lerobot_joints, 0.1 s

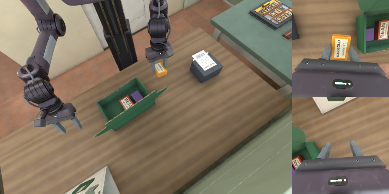R joints -12 6 6 109 -29 -70 23, 468 -244 140, 43 2 -90, 5 -100 0, 60. L joints -49 13 -10 134 2 -72 26, 248 186 131, 20 -3 -98, 19 -98 7, 48. Torso joints 902. Base. Camera 663 103 732, -42 -1 -91, 17 98 -9
{"right_j1.pos": -12.1, "right_j2.pos": 5.5, "right_j3.pos": 6.4, "right_j4.pos": 109.2, "right_j5.pos": -28.9, "right_j6.pos": -69.9, "right_j7.pos": 22.9, "right_grip.pos": 54, "left_j1.pos": -48.6, "left_j2.pos": 13.0, "left_j3.pos": -10.1, "left_j4.pos": 133.7, "left_j5.pos": 2.2, "left_j6.pos": -72.2, "left_j7.pos": 26.0, "left_grip.pos": 44, "t1.pos": 901.8, "forward.pos": 0.0, "left.pos": 0.0, "turn_left.pos": 0.0}

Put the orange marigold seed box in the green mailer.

{"right_j1.pos": -12.0, "right_j2.pos": 5.4, "right_j3.pos": 6.6, "right_j4.pos": 109.1, "right_j5.pos": -29.1, "right_j6.pos": -69.9, "right_j7.pos": 22.9, "right_grip.pos": 54, "left_j1.pos": -37.6, "left_j2.pos": 17.4, "left_j3.pos": -23.2, "left_j4.pos": 130.0, "left_j5.pos": 12.5, "left_j6.pos": -79.1, "left_j7.pos": 36.9, "left_grip.pos": 40, "t1.pos": 901.8, "forward.pos": -0.1, "left.pos": -0.2, "turn_left.pos": 0.0}
